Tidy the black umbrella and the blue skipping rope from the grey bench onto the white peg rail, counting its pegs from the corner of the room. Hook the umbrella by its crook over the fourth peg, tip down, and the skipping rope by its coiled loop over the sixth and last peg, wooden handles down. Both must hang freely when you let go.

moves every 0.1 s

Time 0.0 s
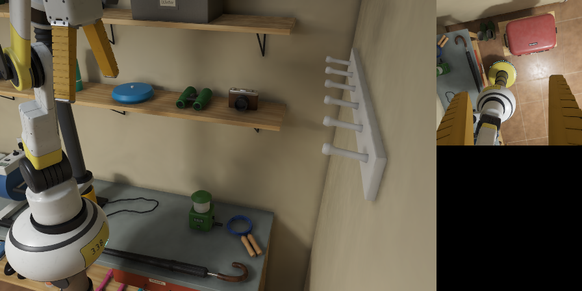C530 R443557397500600500472500404111e388563449

hold
R500501500
R500503500e500504500
R500507500e501508499
R500511500e502513498
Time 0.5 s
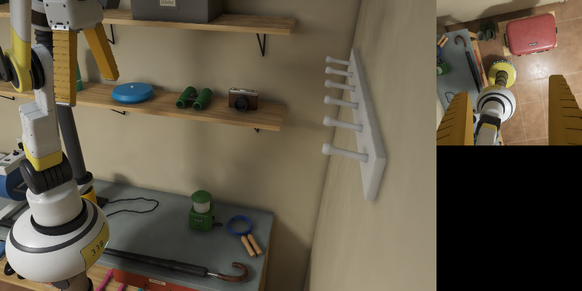C530 R443559397500600500472500404111e388564449

R500514500e501515499
R500517500e501518499
R500520500e500520500
R500523500e497520503
R500526500e492518507
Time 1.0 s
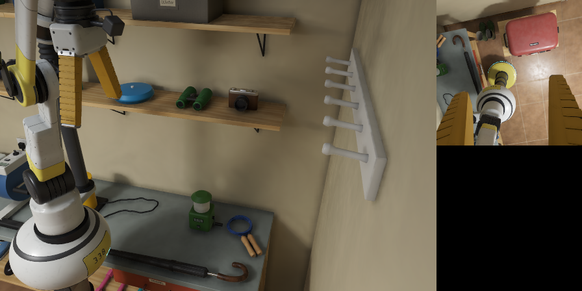C530 R443569397500600500472500404111e387573450

R500526501e492518508
R500522501e498520502
R500519500e501521499
R500520499e501521499
R500521500e500521500
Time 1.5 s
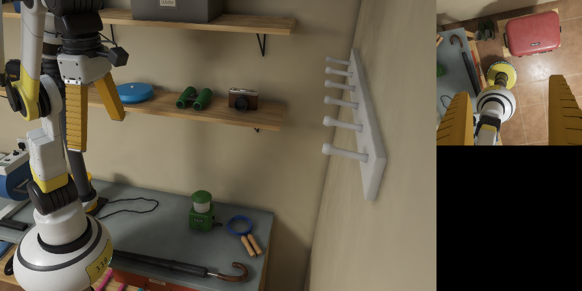C530 R443582397500600500472500404111e386584451

R500522500e500521500
R500522500e499521501
R500520500e501521499
R500520500e502522498
R500521500e500521500
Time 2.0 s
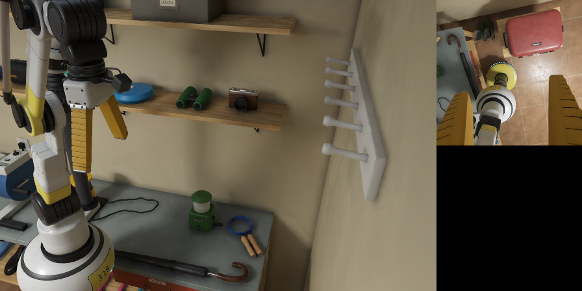C530 R443592397500600500472500404111e386595451

R500521500e500521500
R500522500e499521501
R500521500e500521500
R500520500e501521499
R500520500e501522499
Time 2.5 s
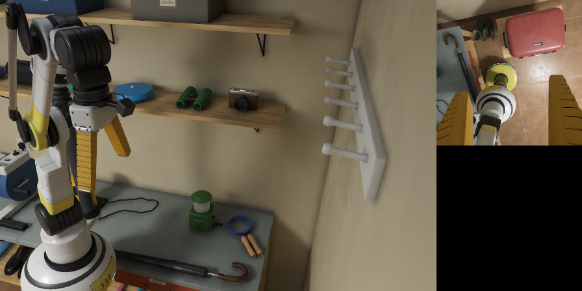C530 R443605397500600500472500404111e385606452

R500520500e502522499
R500522500e499521501
R500521500e500521500
R500522500e499521501
R500520500e500521500
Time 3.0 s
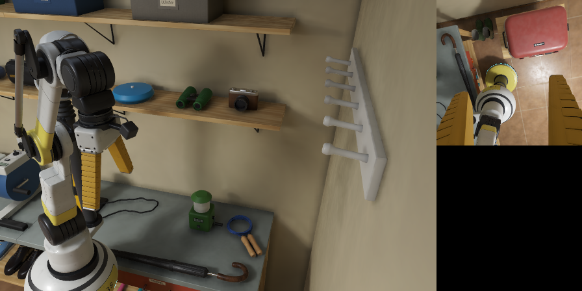C530 R443616397500600500472500404111e385618451

R500521500e499520501
R500520500e500520500
R500519500e502521499
R500520500e502522499
R500522500e499521501
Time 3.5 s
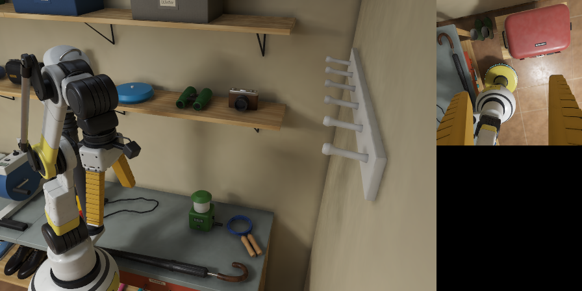C530 R443627397500600500472500404111e386629451

R500522500e499521501
R500520500e501522499
R500521500e500521500
R500521500e500521500
R500519501e501521499
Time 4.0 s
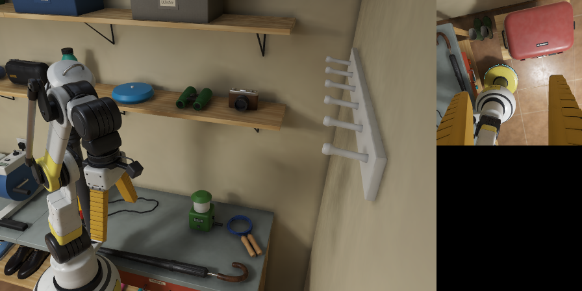C530 R443638397500600500472500404111e386640451

R500520500e501521499
R500522500e500522500
R500519500e503523497
R500517500e507524493
R500514500e509522492
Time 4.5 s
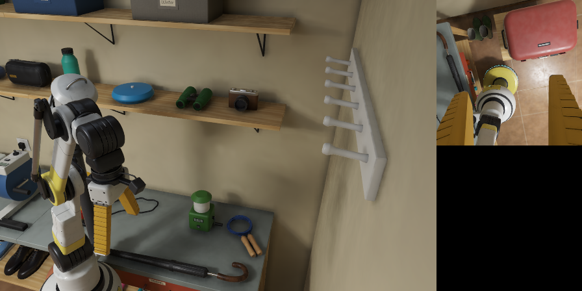C530 R443648397500600500472500404111e387652450

R500510500e506516495
R500506500e502507498
hold
hold
hold
hold
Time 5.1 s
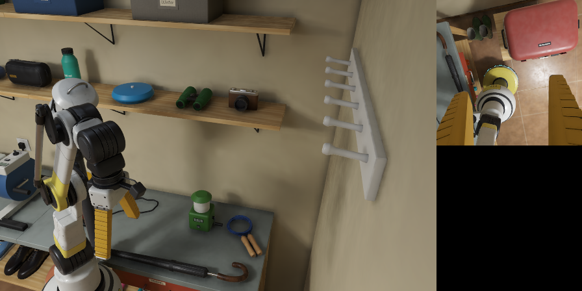C530 R443650397500600500472500404111e388656449

hold
R501507506500500500479
R502515513500500501500
R501523521
R502530525501500501500
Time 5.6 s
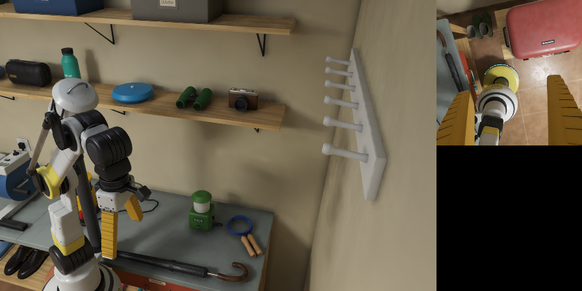C530 R444658403499600500472500404097e379652459

R502536531501500502500
R503539535501500502500
R503541537501500502500
R502542536501500502500
R503541535502500502500
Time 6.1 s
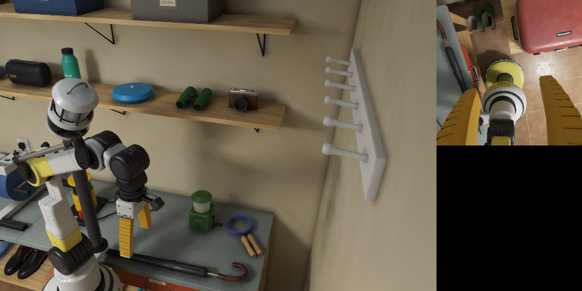C530 R445680422494600500472499404090e361651473

R504541536502500502500
R503541536502500502500
R503541536502500502500
R504541535502500502500
R504540535502500502500
